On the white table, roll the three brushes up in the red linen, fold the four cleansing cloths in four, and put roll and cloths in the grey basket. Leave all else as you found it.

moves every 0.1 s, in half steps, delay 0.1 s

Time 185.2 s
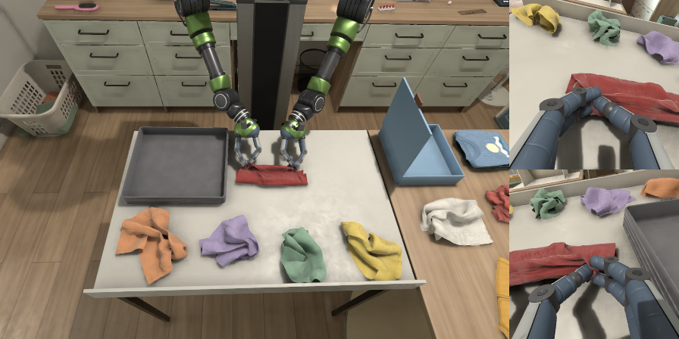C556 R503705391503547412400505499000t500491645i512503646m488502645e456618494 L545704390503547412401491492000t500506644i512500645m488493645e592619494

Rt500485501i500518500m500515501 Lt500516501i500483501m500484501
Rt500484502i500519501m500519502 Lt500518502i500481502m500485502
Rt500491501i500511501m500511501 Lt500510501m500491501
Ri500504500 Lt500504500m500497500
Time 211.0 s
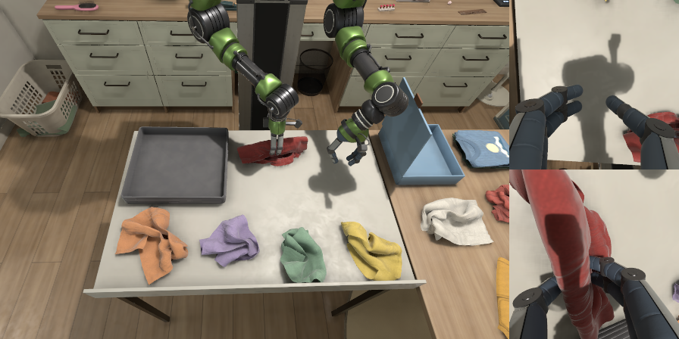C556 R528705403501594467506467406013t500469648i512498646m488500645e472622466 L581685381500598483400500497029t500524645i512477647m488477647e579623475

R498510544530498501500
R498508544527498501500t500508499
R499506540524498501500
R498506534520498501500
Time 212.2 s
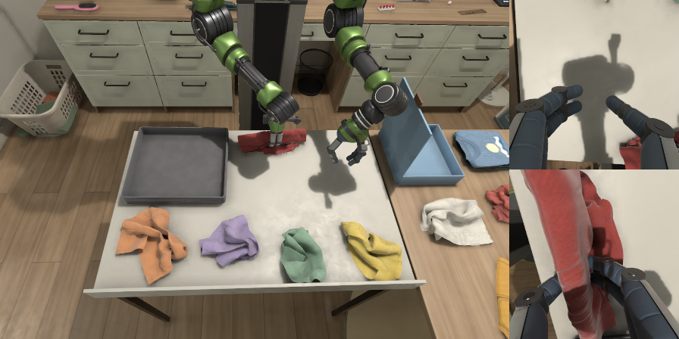C556 R528707416500600494508494401013t500470649i512499646m488501645e475622462 L581685381500598483400500497029t500524645i512477647m488477647e579623475

Rt500508499i500504501m500507503
Rt500508499i500505502m500507503
Rt500508499i500505502m500507503
Rt500508499i500504501m500506502
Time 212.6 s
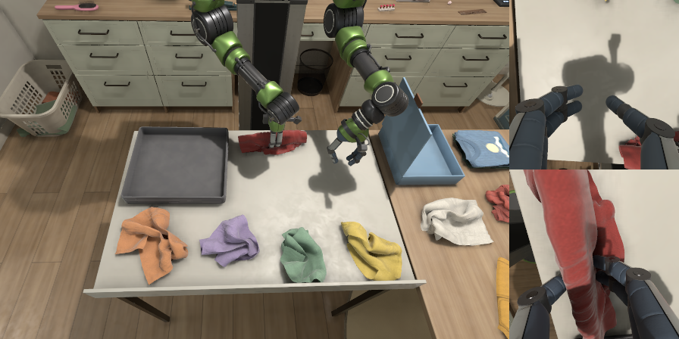C556 R528708416500600494508494401015t500476648i512507648m488510648e475622462 L581685381500598483400500497029t500524645i512477647m488477647e579623475

Rt500507499i500504500m500505501
Rt500507498i500504500m500505500
Rt500507498i500504500m500504500
Rt500507499i500505501m500505501
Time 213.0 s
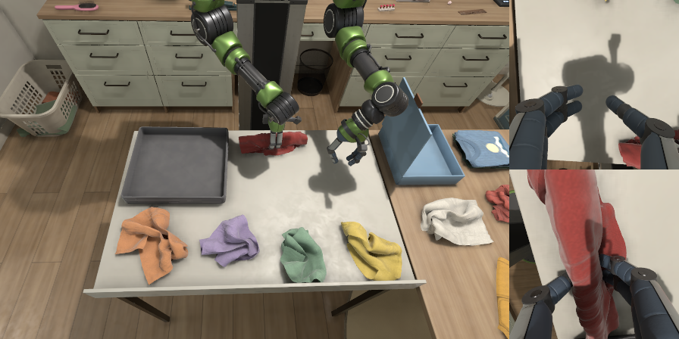C556 R528708416500600494508494401016t500482647i512514649m488517649e475622462 L581685381500598483400500497029t500524645i512477647m488477647e579623475

R499500502t500506499i500505501m500505501
Rt500506499i500505500m500505500
Rt500506499i500504500m500504500
Ri500505500m500505500
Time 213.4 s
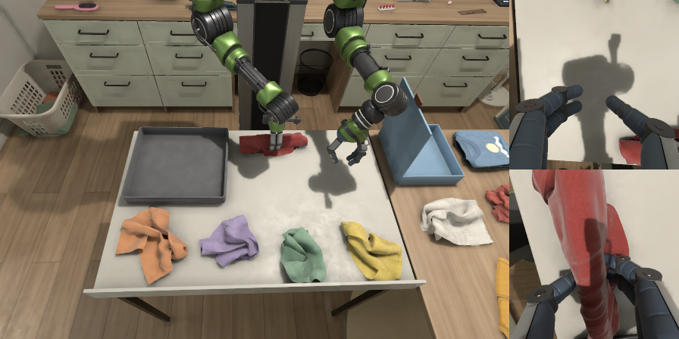C556 R528708416500600494508494401017t500487646i512519650m488522650e475622462 L581685381500598483400500497029t500524645i512477647m488477647e579623475

Ri500505500m500505500
Ri500505500m500505500
Ri500506500m500505500
Ri500506500m500506500
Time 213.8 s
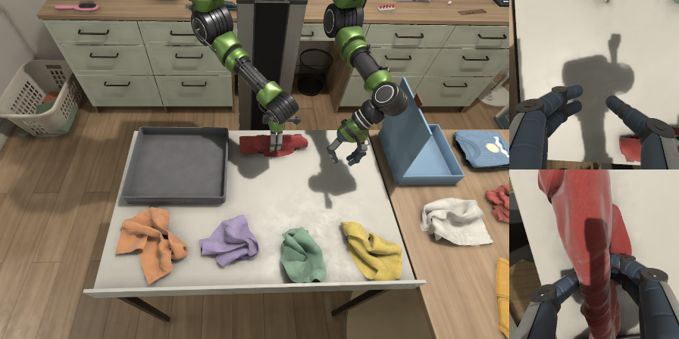C556 R528708416500600494508494401019t500491646i512526650m488529650e475622462 L581685381500598483400500497029t500524645i512477647m488477647e579623475

Ri500506500m500506500
Ri500506500m500506500
Ri500506500m500506500
Ri500506500m500505500
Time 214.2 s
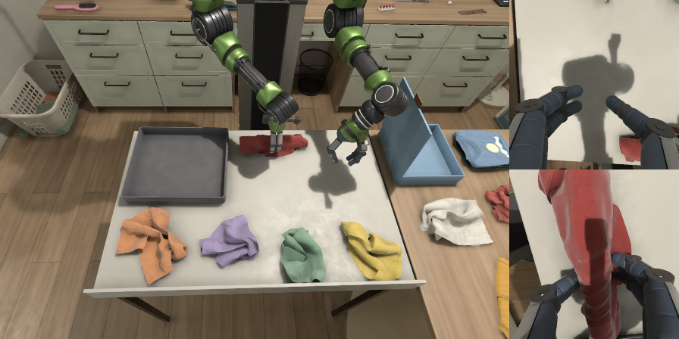C556 R528708416500600494508494401025t500491646i512532650m488535650e475622462 L581685381500598483400500497029t500524645i512477647m488477647e579623475

Ri500506500m500505500
Ri500506500m500505500
Ri500506500m500505500
Ri500505499m500504499
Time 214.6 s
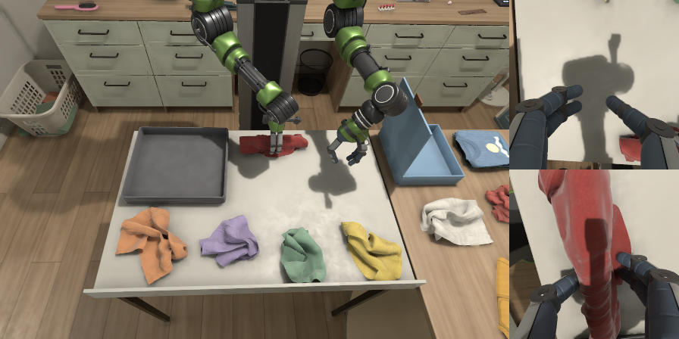C556 R528708416500600494508494401032t500491646i512539650m488540650e475622462 L581685381500598483400500497029t500524645i512477647m488477647e579623475

Ri500505499m500504499
Ri500505499m500504499
Ri500506499m500505499
Ri500506499m500505499
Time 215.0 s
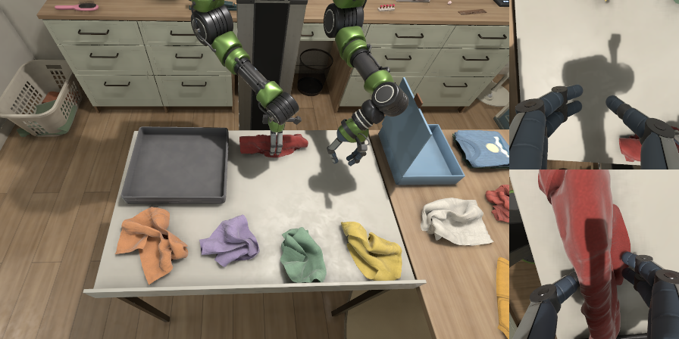C556 R528708416500600494508494401038t500491646i512545649m488546649e475622462 L581685381500598483400500497029t500524645i512477647m488477647e579623475

R498496499i500506499m500505499
R500492497498500499500i500506499m500505499
R501488493497500500500i500506499m500505499
R499484492i500505499m500505499
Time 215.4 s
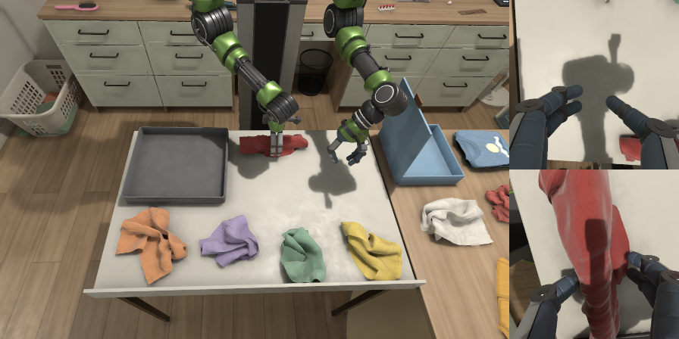C556 R528707415500600493508493401043t500491646i512551648m488551648e475622462 L581685381500598483400500497029t500524645i512477647m488477647e579623475

R499484489496500499500i500505499m500505499
R500484487496500499500i500504499m500505499
R500484487496500499500
R500486484494500501500
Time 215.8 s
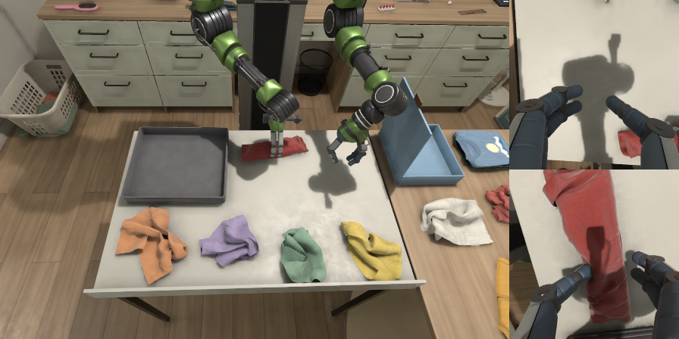C556 R528705413501600491508491401048t500491646i512557647m488556647e474622463 L581685381500598483400500497029t500524645i512477647m488477647e579623475

R500486484494500501500
R501488483494500501500
R501488483494500501500
R501488483493500499500
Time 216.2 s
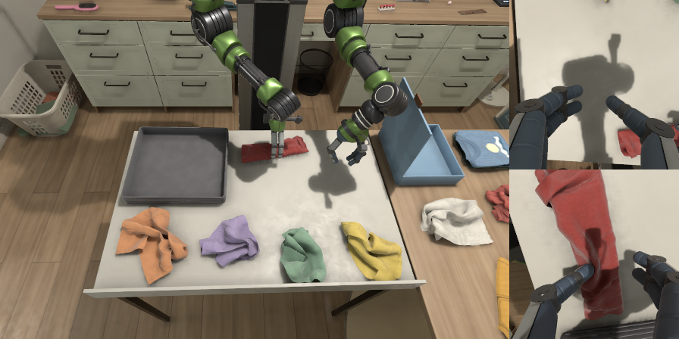C556 R528703410500599488508488401049t500491646i512557647m488557647e475622462 L581685381500598483400500497029t500524645i512477647m488477647e579623475

R501488483493500499500
R500488484493500499500
R500488484
R501488486494500501500
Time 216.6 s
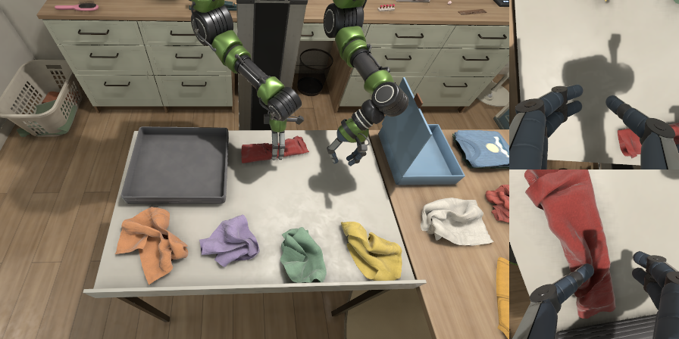C556 R528701407501599484508484402049t500491646i512557647m488557647e475622462 L581685381500598483400500497029t500524645i512477647m488477647e579623475

R501488486494500501500
R502490488493500499500
R500492490
R499494494
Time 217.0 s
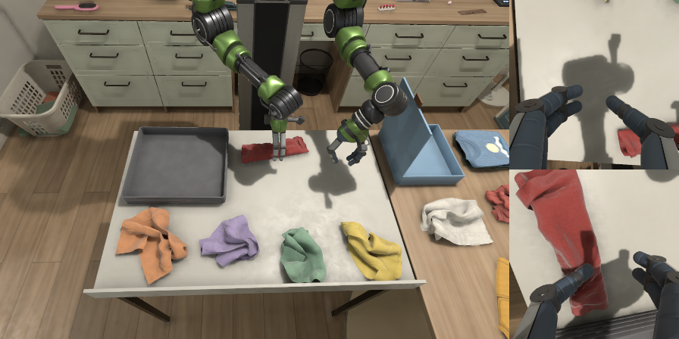C556 R529699404501598481508481402049t500491646i512557647m488557647e475622462 L581685381500598483400500497029t500524645i512477647m488477647e579623475

hold
hold
hold
B501500500
R499498502 B508503500
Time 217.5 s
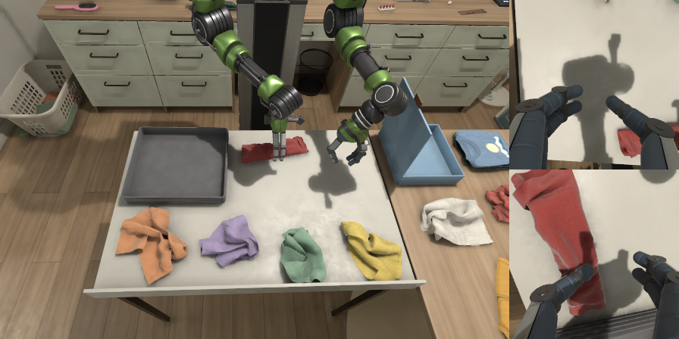C556 R529699404501598481508481402049t500491646i512557647m488557647e475622462 L581685381500598483400500497029t500524645i512477647m488477647e579623475

B520508500
B534514500
B545518501
B552521501
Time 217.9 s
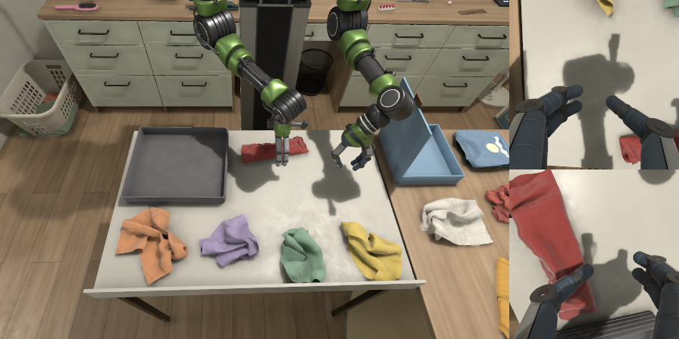C556 R532698396501598480508480402049t500491646i512557647m488557647e478622455 L584684373501598482400500497029t500524645i512477647m488477647e582623468

B553521501
B550520500
B543517500
B533514500
